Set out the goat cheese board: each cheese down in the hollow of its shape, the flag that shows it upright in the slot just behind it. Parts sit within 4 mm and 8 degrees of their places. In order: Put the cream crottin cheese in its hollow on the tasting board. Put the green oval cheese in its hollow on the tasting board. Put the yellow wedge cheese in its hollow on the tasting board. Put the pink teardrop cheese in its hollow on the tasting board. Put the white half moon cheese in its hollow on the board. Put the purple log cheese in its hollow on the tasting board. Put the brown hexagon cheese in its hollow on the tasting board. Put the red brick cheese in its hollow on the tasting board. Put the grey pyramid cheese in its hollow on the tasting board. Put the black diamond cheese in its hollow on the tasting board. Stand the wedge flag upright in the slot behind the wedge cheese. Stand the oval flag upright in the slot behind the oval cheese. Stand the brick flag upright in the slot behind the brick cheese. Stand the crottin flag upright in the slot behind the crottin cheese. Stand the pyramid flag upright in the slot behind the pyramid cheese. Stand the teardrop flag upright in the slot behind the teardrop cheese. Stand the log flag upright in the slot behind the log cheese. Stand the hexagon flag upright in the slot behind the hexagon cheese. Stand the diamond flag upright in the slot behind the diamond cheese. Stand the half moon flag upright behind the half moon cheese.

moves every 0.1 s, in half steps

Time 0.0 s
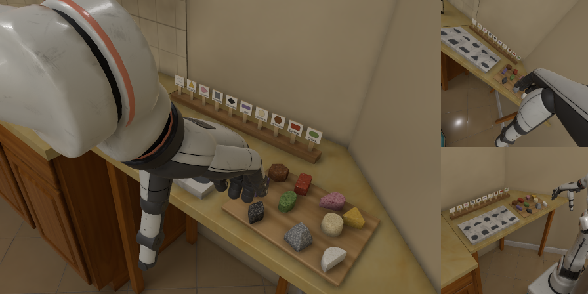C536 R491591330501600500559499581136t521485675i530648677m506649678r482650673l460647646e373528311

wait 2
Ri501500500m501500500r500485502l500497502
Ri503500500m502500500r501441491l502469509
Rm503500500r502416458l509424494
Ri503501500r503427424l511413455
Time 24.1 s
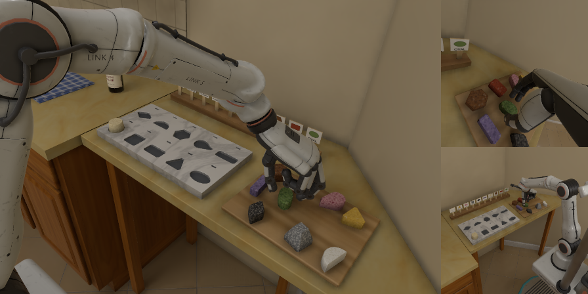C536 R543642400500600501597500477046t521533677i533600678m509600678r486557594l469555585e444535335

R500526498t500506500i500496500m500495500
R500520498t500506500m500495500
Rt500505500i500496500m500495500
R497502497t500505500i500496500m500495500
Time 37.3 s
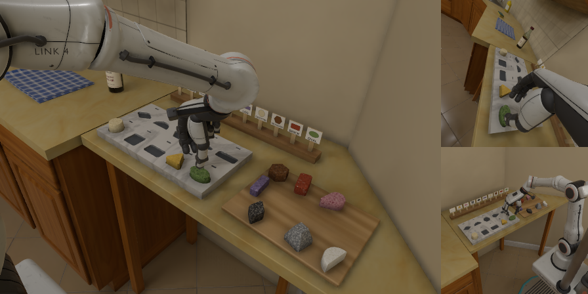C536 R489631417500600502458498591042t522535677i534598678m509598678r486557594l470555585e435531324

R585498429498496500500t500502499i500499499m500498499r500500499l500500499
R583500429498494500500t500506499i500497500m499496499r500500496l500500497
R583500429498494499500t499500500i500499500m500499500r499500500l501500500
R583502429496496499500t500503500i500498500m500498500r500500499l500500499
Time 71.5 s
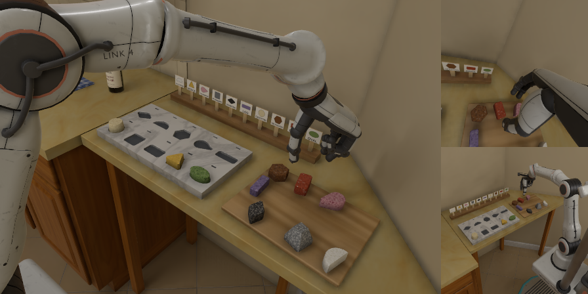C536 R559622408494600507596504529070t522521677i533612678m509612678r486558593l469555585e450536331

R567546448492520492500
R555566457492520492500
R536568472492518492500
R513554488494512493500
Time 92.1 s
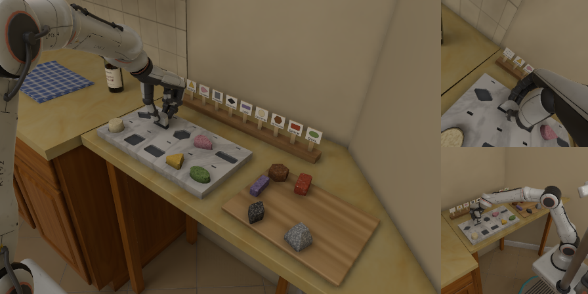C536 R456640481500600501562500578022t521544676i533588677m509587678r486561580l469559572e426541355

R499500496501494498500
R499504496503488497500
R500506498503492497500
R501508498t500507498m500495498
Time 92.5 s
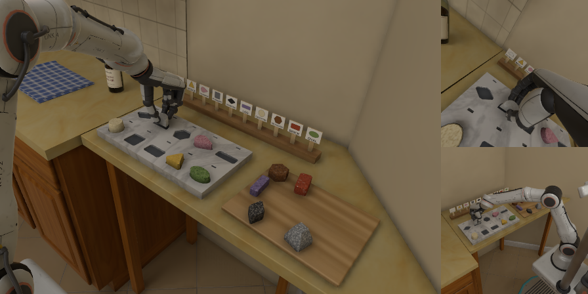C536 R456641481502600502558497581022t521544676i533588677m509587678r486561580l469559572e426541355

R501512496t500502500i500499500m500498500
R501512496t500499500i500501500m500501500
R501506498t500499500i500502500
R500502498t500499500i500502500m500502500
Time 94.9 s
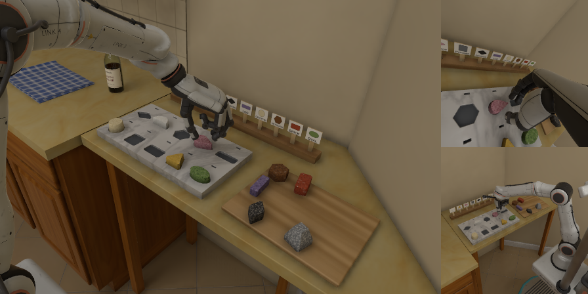C536 R493634445501600502599499515034t521539677i534594678m509594678r486557594l470556584e430535343

R561500439498536500500
R561500441498536500500
R561502441498536499500
R561502439498536499500
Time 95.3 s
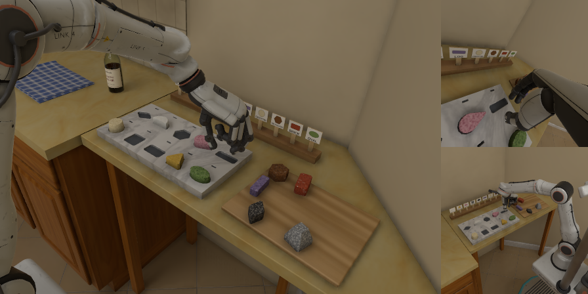C536 R506634433500600501599500487034t521539677i534594678m509594678r486557594l470556584e434535342

R561500439498536500500
R559500441498536500500
R559502441498536499500
R559508441498534499500
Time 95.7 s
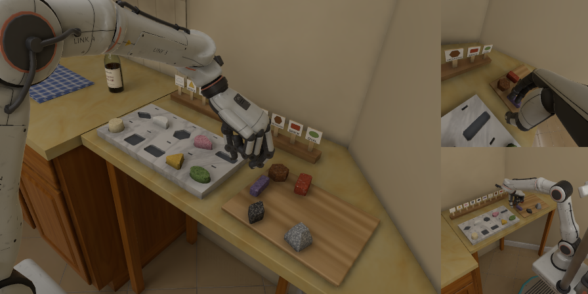C536 R519635420500600501592500461034t521539677i534594678m509594678r486557594l470556584e438537343

R556514444500534500500
R539522459500528500500
R523528476498520499500
R510518489498510499500
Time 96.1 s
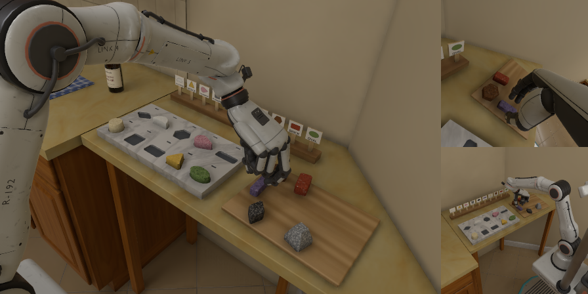C536 R529639411500600501582501442034t521539677i534594678m509594678r486557594l470556584e444540346

hold
hold
R498498499
hold
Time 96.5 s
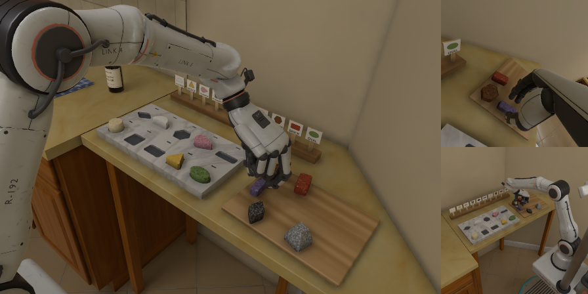C536 R529640411500600500581500441034t521539677i534594678m509594678r486557594l470556584e444540346

hold
hold
R498500500
hold
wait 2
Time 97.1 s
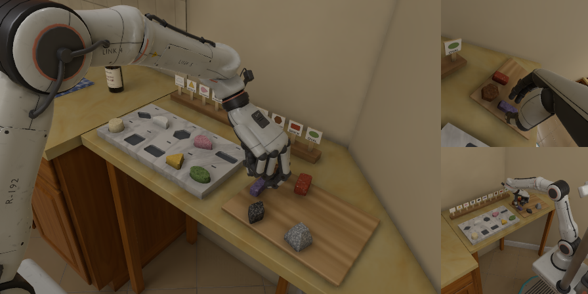C536 R529640411500600500581500441034t521539677i534594678m509594678r486557594l470556584e444540347

R499510496
R499524496t500503500i500496500m500497500
R500526498t500505500i500494500m500495500
R498516499i500494500m500495500
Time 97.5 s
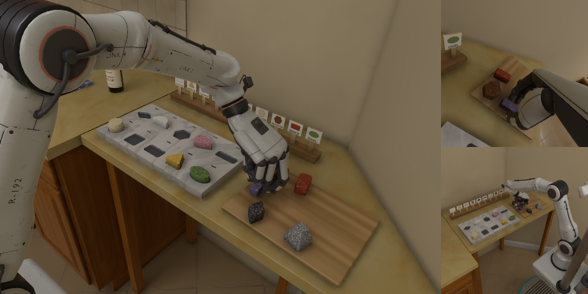C536 R529645411500600500581500441027t521542677i534590678m509591678r486557594l470556584e445541348

Rt500504500i500494500m500495500
R500500498t500504500i500494500m500495500
Rt500504500i500493500m500495500
Rt500499500i500498499m500498500
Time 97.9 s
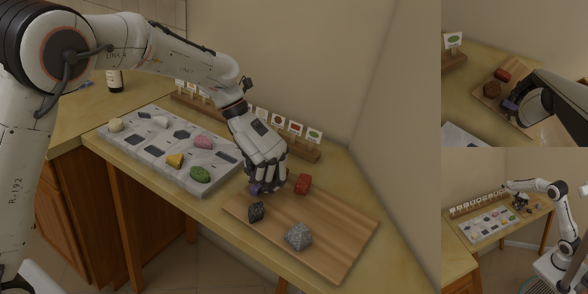C536 R529645411500600500581500441020t521544677i534585679m509586678r486557594l470556584e445541348

Rt501505499i499497499m500499499r500500499
Rt501510497i499496498m500497498r500500496l500500497
Rt501513496i499494498m500496498l501500496
Rr500500496
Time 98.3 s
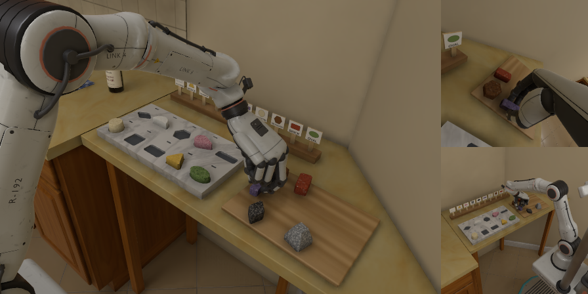C536 R529646411500600500581500441019t521545676i534585678m509586678r486557590l470556581e445541348

R500494498i499493498m500495498r500500496l501501496
R500482498r500500496
R498468500502496500500r500500496l501501497
R493466506502482500500r500501496l500501497
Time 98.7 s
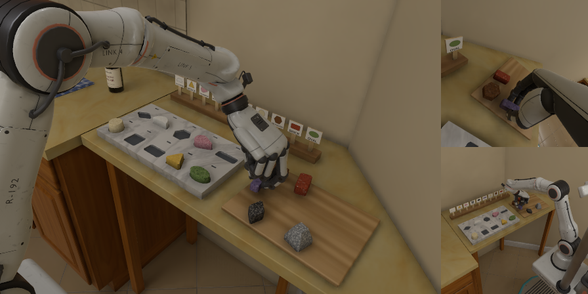C536 R528641412500600501583500444018t521545676i534584678m509586678r486557586l470557577e444540347

R489474513500468500500
R484484519498464500500r499501496l500501497
R483490521500466500500
R488494511502480500500r499501497l500501497
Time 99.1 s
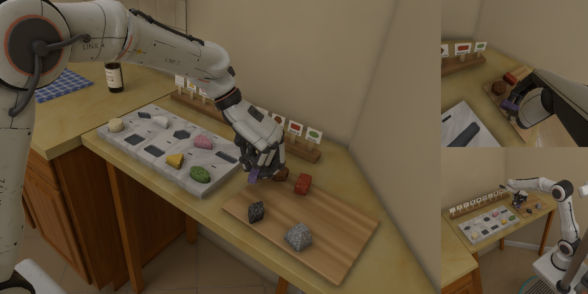C536 R525638416500600500594500466018t521545676i534584678m509586678r486558582l470558574e440537342

hold
hold
Rt502511498r500502499l500501499
R498498500500498500500
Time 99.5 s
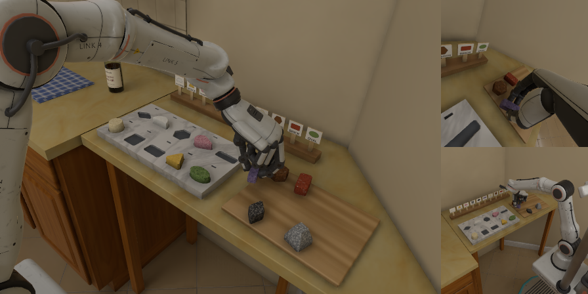C536 R525638416500600501594500467019t521545676i534584678m509586678r486560580l469559572e440536341

R492498508500486500500
R486500516500472500500
R481500521500466500500
R481500523502464500500
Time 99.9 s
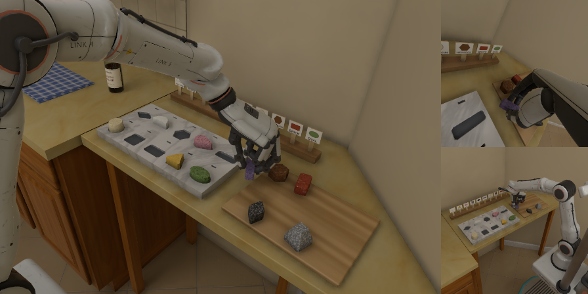C536 R522639420500600500599500488019t521545677i534584678m509586678r486560580l469560572e438535339

R481500523502464500500
R481500521502464500500
R481498521502464500500
R481498521502464500500
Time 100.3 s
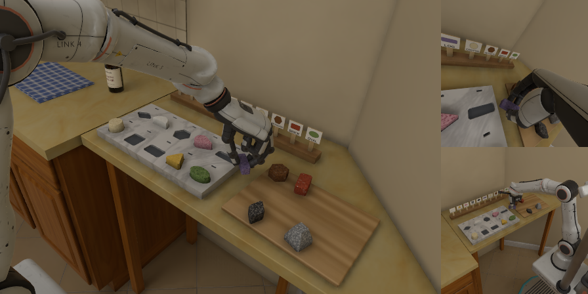C536 R518639426501600500599499516019t521545677i534584678m509586678r486560580l469560572e436534336

R481500521500464502500
R483500521502464501500
R483500521502464501500
R481500521502464501500
